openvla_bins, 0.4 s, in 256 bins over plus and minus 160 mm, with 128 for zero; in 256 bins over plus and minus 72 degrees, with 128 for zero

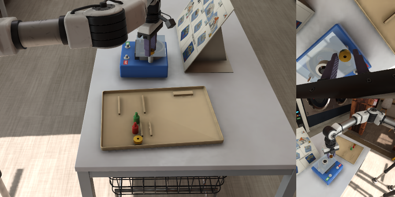R 8 -177 1206, 0 77 64, -43 58 -69, 35. Base. Camera 750, 0 -77 -64

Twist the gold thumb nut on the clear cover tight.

128 128 128 128 128 128 0 128 128 128
